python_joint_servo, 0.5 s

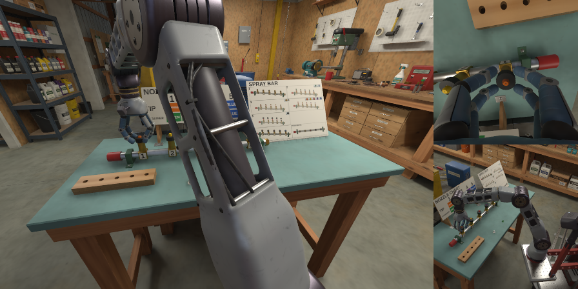R joints 9 26 78 0 76 -57, 908 -94 100, -1 0 -100, 68 74 -1, 27, tips 19 -21 147, 18 22 147, -18 22 146, -18 -22 146. Torso joints 225. Base. Head -47 27. Camera 313 123 366, 61 -65 -46, -73 -68 0
arm.servo_j([0.159, 0.462, 1.361, 0.001, 1.331, -0.986])
arm.gripper.move(0.027)
arm.move_thumb(0.019, -0.021, 0.147)
arm.move_index(0.018, 0.022, 0.147)
arm.move_middle(-0.018, 0.022, 0.146)
arm.move_ring(-0.018, -0.022, 0.146)
torso.move(0.225)
base.move(0.000, 0.000, 0.000)
head.move(-0.818, 0.480)

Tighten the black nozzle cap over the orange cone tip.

arm.servo_j([0.161, 0.456, 1.368, 0.005, 1.322, -2.099])
arm.move_ring(-0.018, -0.023, 0.146)
